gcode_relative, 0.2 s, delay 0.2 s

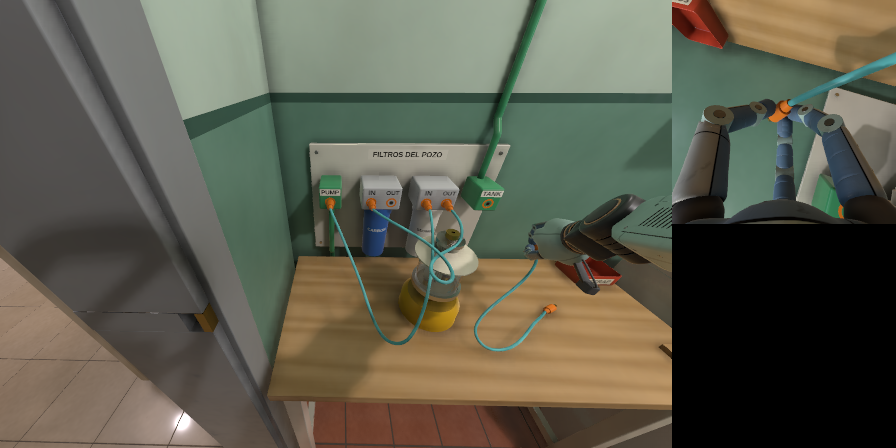R 546 -261 169, 67 -29 -68, 42 91 2, 12, tips 0 -18 145, 6 9 148, -10 7 148. Base. Camera 111 213 523, 82 3 -57, 4 -100 0

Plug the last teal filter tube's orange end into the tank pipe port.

G91 G1 X-2.2 Y25.1 Z20.2 A-1.0 B0.9 C9.8 S0.0
